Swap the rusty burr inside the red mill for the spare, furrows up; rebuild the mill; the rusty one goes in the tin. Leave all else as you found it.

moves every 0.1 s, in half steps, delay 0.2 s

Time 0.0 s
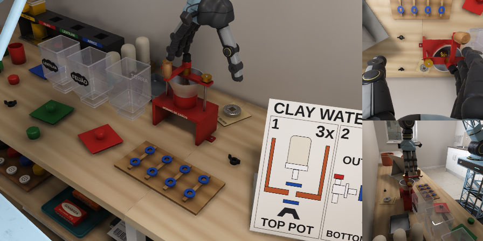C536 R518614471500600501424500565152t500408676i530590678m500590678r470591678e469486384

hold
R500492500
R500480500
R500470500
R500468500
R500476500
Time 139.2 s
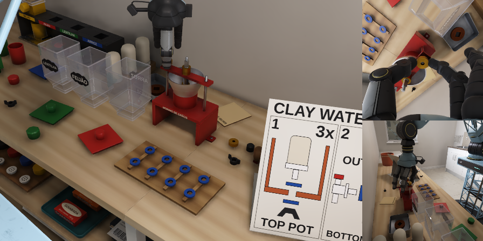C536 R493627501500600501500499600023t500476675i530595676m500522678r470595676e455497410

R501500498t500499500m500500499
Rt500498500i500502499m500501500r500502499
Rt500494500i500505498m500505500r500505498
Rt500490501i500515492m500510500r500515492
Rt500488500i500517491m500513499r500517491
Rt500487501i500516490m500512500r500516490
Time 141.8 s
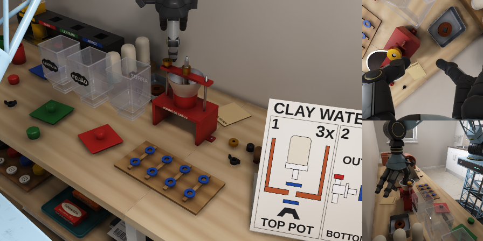C536 R499628514500600500499500600054t500463675i530624657m500540678r470624657e458505417

R443502481t500492501
R438500507
R450500532
R472500553t500503500
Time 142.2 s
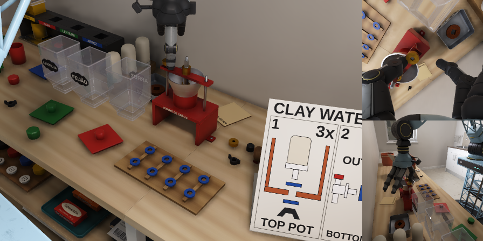C536 R493628507500600501498499600064t500453676i530624657m500540678r470624657e454500414

R502502554t500504499
R536502541t500505499
R557500515
R563500487t500502500
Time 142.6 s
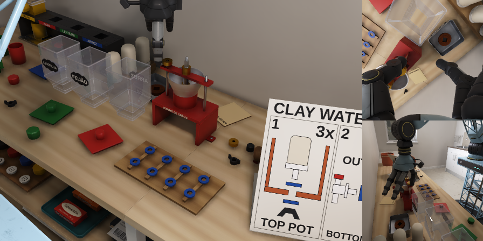C536 R488628516500600500499500600062t500454676i530625657m500540678r470624657e454506420

R546502462500498500500
R520500446
R490500445t500495501
R463500455t500493502
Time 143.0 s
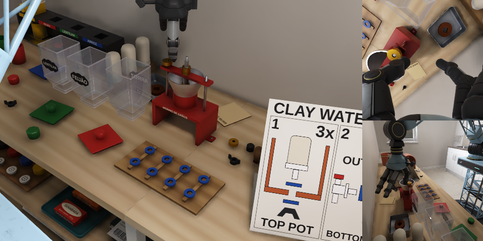C536 R498628515500600500499500600055t500462675i530625657m500540678r470625657e458507419

R444502479t500492502
R438502507t500496501
R450502532
R470500552
